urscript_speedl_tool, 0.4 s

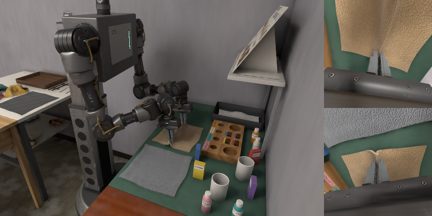R 56 634 897, 15 99 -5, -89 16 42, 6. L 138 632 1069, 16 98 -7, -89 17 42, 4. Base. Camera 668, 1 45 89, 100 -1 0

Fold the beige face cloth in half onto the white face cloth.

speedl(in_tool([0.000, -0.004, -0.042, 0.15, -0.01, 0.00]), a=5) # right
rq_move(239) # right
speedl(in_tool([0.001, -0.004, -0.039, 0.16, 0.00, 0.00]), a=5) # left
rq_move(255) # left
set_base([0.000, 0.000, 0.000])
